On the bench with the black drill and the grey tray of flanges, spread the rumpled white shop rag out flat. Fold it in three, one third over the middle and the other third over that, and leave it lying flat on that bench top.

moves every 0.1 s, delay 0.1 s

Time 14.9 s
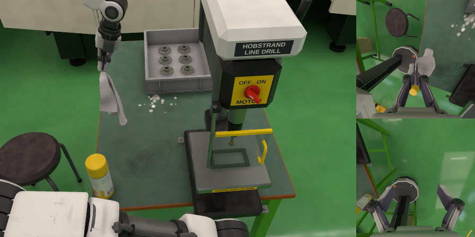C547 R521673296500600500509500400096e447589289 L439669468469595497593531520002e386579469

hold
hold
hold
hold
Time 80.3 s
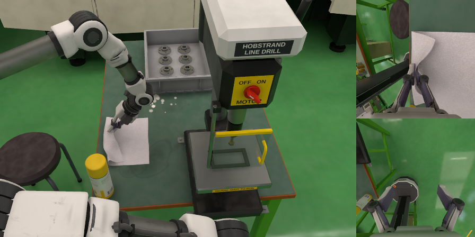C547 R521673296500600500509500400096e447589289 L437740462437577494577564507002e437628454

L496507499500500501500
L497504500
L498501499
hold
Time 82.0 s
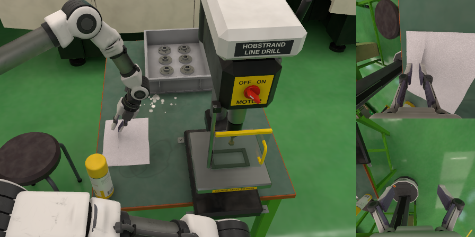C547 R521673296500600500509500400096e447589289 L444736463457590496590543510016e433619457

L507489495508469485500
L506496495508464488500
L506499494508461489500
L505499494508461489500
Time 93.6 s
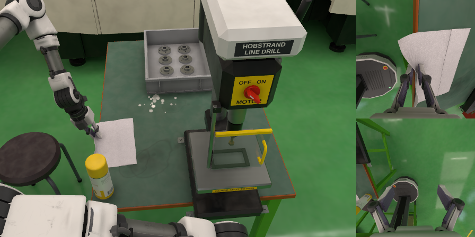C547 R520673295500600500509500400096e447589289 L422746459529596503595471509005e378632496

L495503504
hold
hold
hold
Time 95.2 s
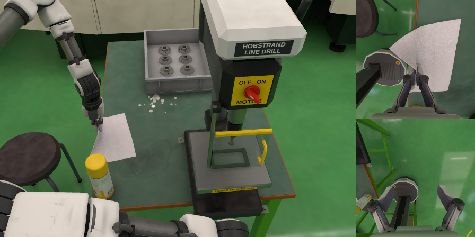C547 R521673296500600500509500400096e447589289 L426736462497600500599503516002e395615487

L521494503497499515500
L522498503497499516500
L522501503497499517500
L522504502497500517500
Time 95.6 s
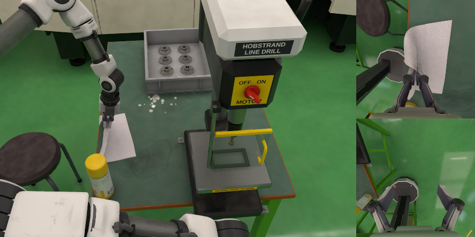C547 R521673296500600500509500400096e447589289 L435734464476597497595524517002e415610472

L520505501497500516500
L512503499497500510500
hold
L499499499
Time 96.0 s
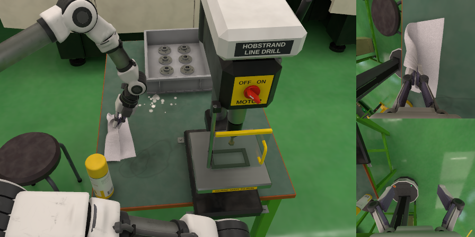C547 R521673296500600500509500400096e447589289 L444736464456589493588545515002e430618460

hold
hold
hold
hold
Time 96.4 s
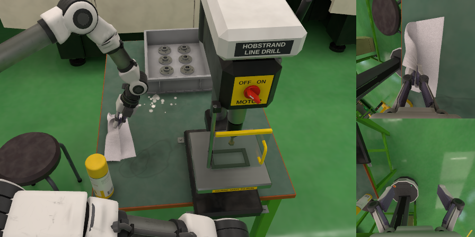C547 R521673296500600500509500400096e447589289 L443736464456590492588544515002e430618460

hold
hold
L501497501495499502500
L505495504490498504500
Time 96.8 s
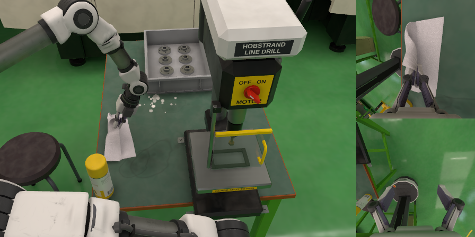C547 R521673296500600500509500400096e447589289 L443736464456590492588545515002e430618460

L507495505486498504500
L507495505485498504500
L506495504486498505500
L506494504486498505500
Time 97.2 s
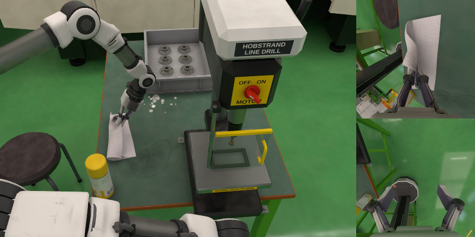C547 R521673296500600500509500400096e447589289 L447734467451583472585553508002e430625462

L506494504487497505500
L507495504487496505500
L507495504487496506500
L506496504488497505500
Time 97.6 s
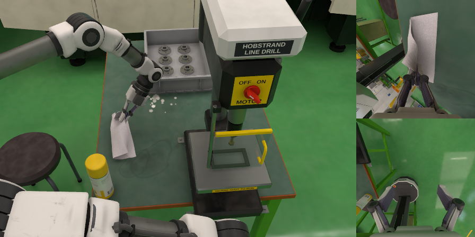C547 R521673296500600500509500400096e447589289 L449733469448574458581559502002e431633463

L503497502492498504500
hold
hold
hold
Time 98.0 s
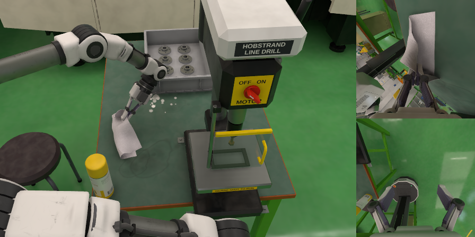C547 R521673296500600500509500400096e447589289 L451732470446567450578562498002e432643462

hold
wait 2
L498499498
hold
hold
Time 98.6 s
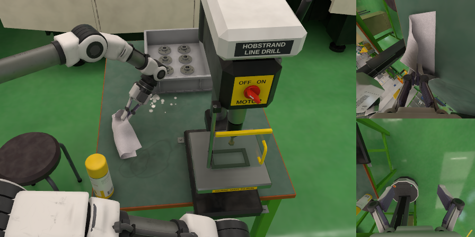C547 R521673296500600500509500400096e447589289 L451732470446567450578562498002e432643462

hold
L497502497501500503500
L495506495503499506500
L493509493504499508500
L493510493504499508500
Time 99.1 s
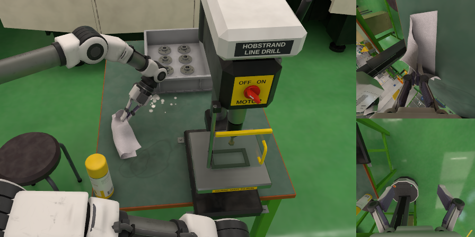C547 R521673296500600500509500400096e447589289 L450733469443566451576565500002e433644461

L494510496502499505500
L496510499501499502500
L497510501500498500500
L497509501
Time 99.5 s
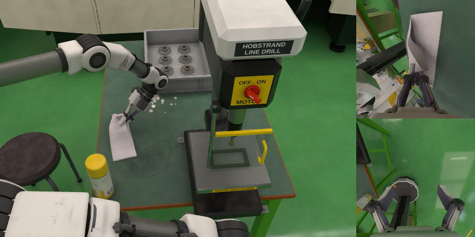C547 R521673296500600500509500400096e447589289 L448738468439563452571570503002e434650459

L497506501
hold
hold
hold
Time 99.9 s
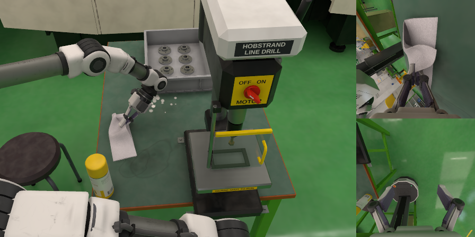C547 R521673296500600500509500400096e447589289 L448741468440563451571570504002e433653459

hold
hold
hold
hold
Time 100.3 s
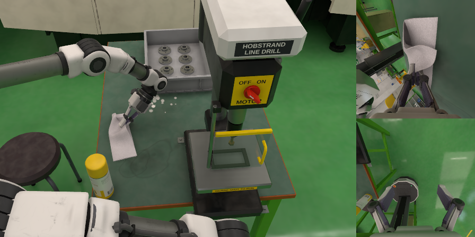C547 R521673296500600500509500400096e447589289 L448741468440563451571570504002e433653459

L497500502501496500500
L495502505502492499500
L493503507502490497500
L493503507503490497500
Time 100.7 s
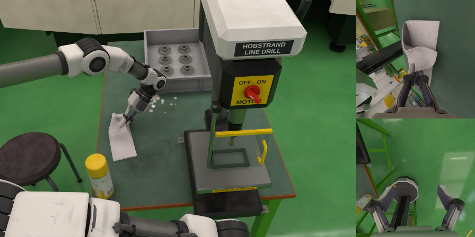C547 R521673296500600500509500400096e447589289 L447741470443564449571570508002e432653461

L493503507503490497500
L494502506503491497500
L496501504
hold
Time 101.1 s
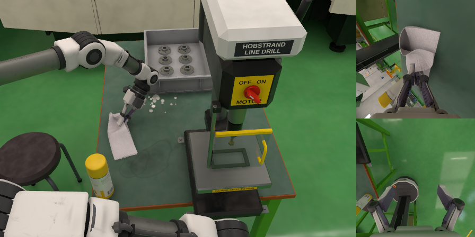C547 R521673296500600500509500400096e447589289 L445743473452568444572567520002e428650466

hold
hold
L497494499502499496500
L494489499503498493500
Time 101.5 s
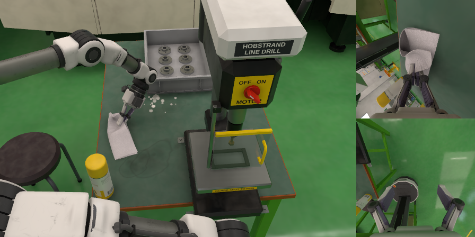C547 R521673296500600500509500400096e447589289 L445743473454569444572566522002e428650467

L492485498504497492500
L492484497504497492500
L490484497504497491500
L488485496505498490500
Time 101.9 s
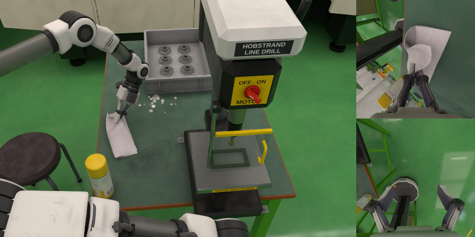C547 R521673296500600500509500400096e447589289 L442738473464576446578557528002e423636472

L487486496505498489500
L487487495505499489500
L491491496503499493500
hold
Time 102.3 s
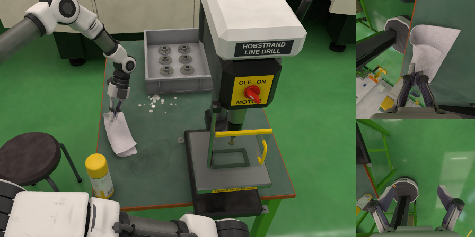C547 R521673296500600500509500400096e447589289 L438733471477584451584543533002e410623481

hold
hold
hold
hold
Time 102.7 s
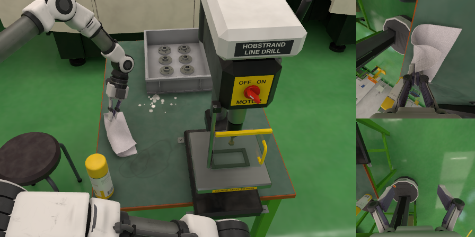C547 R521673296500600500509500400096e447589289 L438733471477584451584542533002e408622482

L498498499501500499500
hold
hold
hold
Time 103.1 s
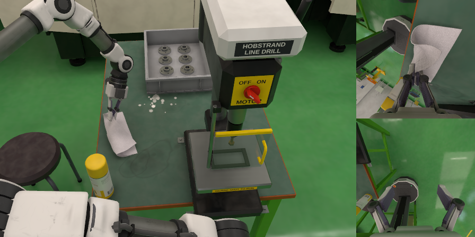C547 R521673296500600500509500400096e447589289 L437733471478585451585542534002e407621482

hold
hold
hold
hold
